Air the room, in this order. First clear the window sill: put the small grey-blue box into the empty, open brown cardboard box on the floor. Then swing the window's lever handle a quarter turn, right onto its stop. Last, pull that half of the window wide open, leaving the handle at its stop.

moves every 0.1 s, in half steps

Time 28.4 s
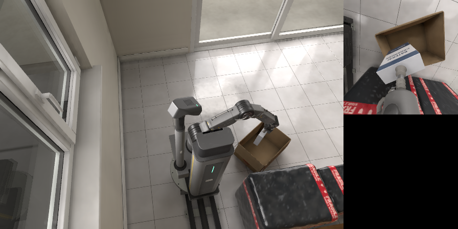C557 R665919472500599511580494560000e600813456

R500516500e498520499
R500508500
R500504500
hold
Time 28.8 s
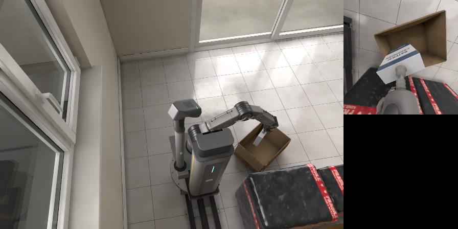C557 R665921472499599511580494560000e600815456

hold
hold
R500522500
R498548500
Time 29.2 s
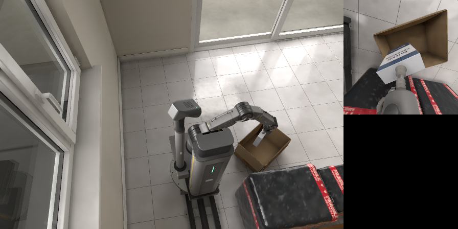C557 R665925472499599511580494560000e601817456

R499574502
R499588502
R498596500
R500596500
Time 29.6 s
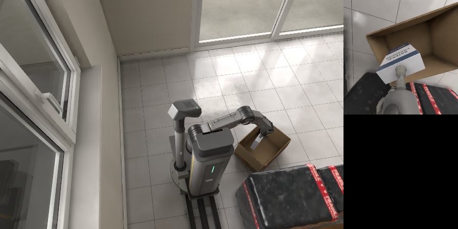C557 R665945473499599511580494560000e606829456

R500596500
R500596500
R500596500
R500596498
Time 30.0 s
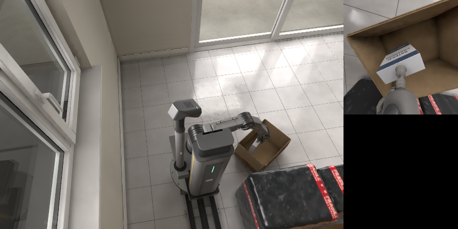C557 R665964473499599511580494560000e611848456

R500594498
R500592500
R500582500
R500570500
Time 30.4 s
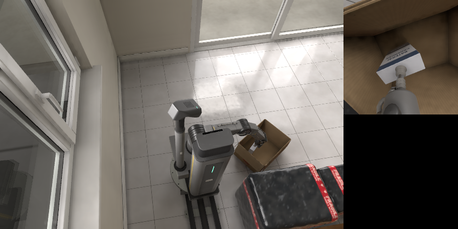C557 R665986473499599511580494560000e610868456

R500550500
R500532500
R500514500
R500504500
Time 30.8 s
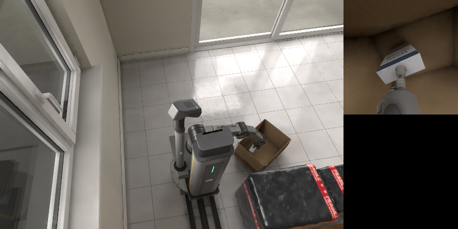C557 R665993473499599511580494560000e608878455

hold
hold
hold
R500502500
R500506500
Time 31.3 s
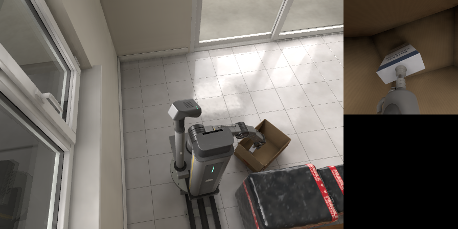C557 R665993473499599511580494560000e608879455

R500506500
R500506500
R500506500
R500508500
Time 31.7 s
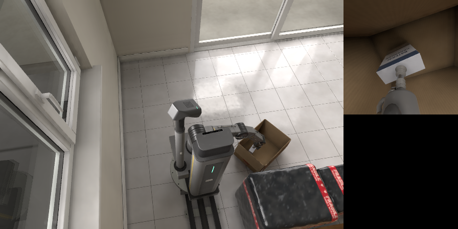C557 R665995473499599511580494560000e608881455

R500510498
R500498500
R498498499
hold
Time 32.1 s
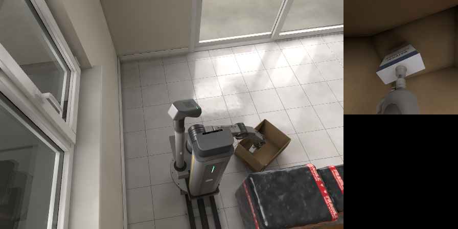C557 R665995473500599511580494560000e608881455

hold
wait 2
R500500500500500500530
R500500498
hold
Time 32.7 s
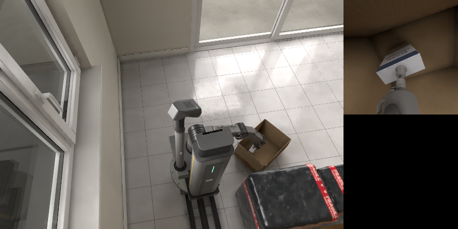C557 R665995473500599511580494560000e608881455

hold
hold
hold
hold
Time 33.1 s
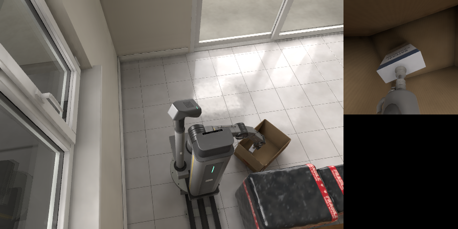C557 R665995473500599511580494560040e608881455

R500492500
R500478500
R500458502
R499440502
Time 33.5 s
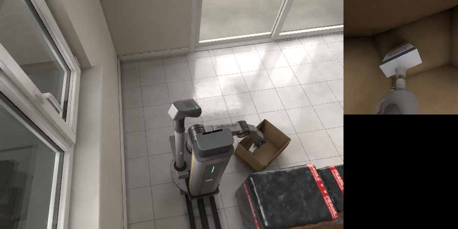C557 R665988473500599511580494560040e609874455

R490420502
R483404506500498502500
R472400511502494510500
R458404514506492517500
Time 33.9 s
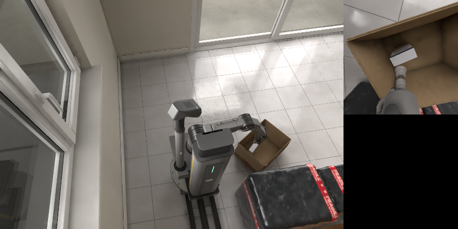C557 R660967474496599512578496562040e611851456

R445412518507490521500
R437418521505490519500
R430424525504490517500
R424430527506492517500
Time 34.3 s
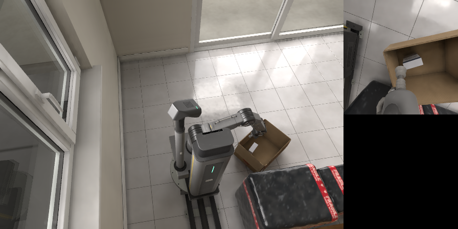C557 R645949479482597516574503568040e608832454

R420434528506492515500e472430505
R416438529503494514500
R414442529503494512500
R414444529505494511500
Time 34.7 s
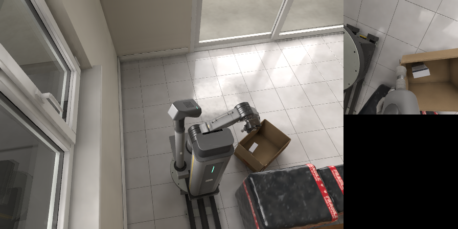C557 R629937485474595517570506571040e601816455

R412446529505494511500
R411448530503496512500
R411448532502496510500
R411450532502494508500
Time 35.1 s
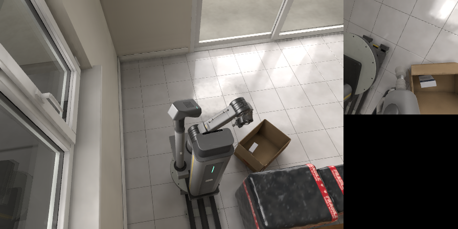C557 R607924493466592519567509574040e592804456

R411452530502496508500
R411454530502496510500
R411454532502496508500
R409454532504496507500
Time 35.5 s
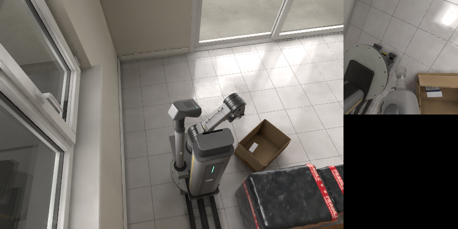C557 R587914500461590519564512576040e581794456

R409456530504496507500
R409456530502496508500
R409456532501496506500
R409458532501498506500
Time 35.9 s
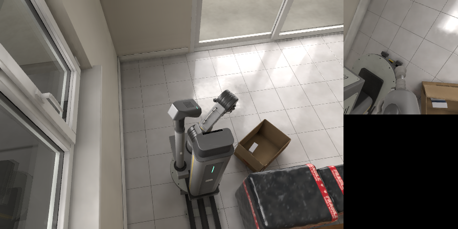C557 R566904507456588520561513578040e570786456

R407458533502498508500
R407458533502496508500
R407460531503496505500
R409460530503498505500
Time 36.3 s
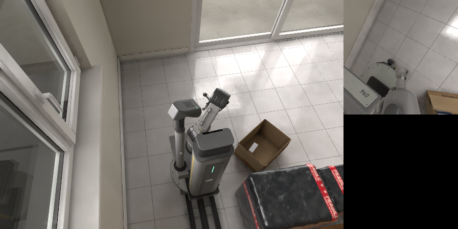C557 R545895514452586520559514579040e558781456

R409458530501498506500
R409460532501498506500
R420466528501498504500
R435472522501498504500
